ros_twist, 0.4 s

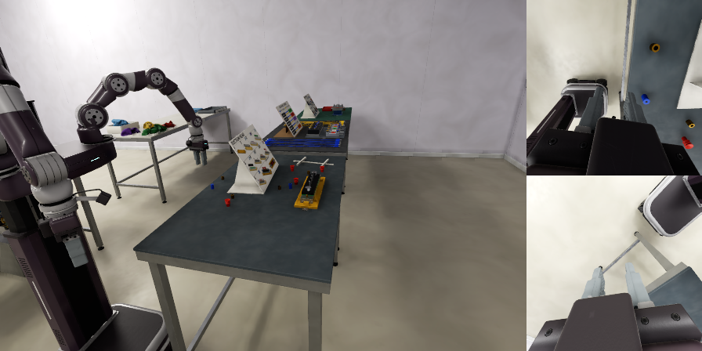R 445 -292 181, -1 0 -100, -81 59 0, 34. L 304 560 121, 0 0 -100, 98 -17 0, 34. Base. Camera 1054 -674 569, -29 89 -36, 96 28 -7

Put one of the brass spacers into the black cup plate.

right_twist: {linear: {x: -0.001, y: 0.000, z: 0.000}, angular: {x: 0.00, y: 0.00, z: 0.00}}
right_gripper: {position: 0.034}
left_twist: {linear: {x: 0.015, y: 0.010, z: -0.010}, angular: {x: 0.00, y: 0.00, z: 0.11}}
left_gripper: {position: 0.034}
cmd_vel: {linear: {x: 0.000, y: 0.000}, angular: {z: 0.000}}
